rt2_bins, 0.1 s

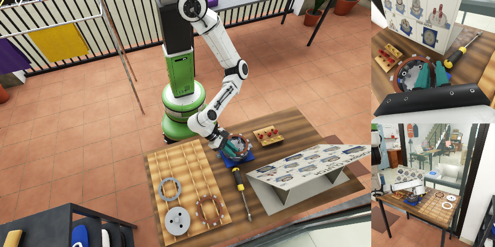R 763 39 84, 56 57 -60, 71 -70 0, 19. Base. Camera 1072 -222 884, -55 10 -83, 28 96 -7

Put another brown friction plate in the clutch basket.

0 128 128 123 128 128 128 214 128 128 128
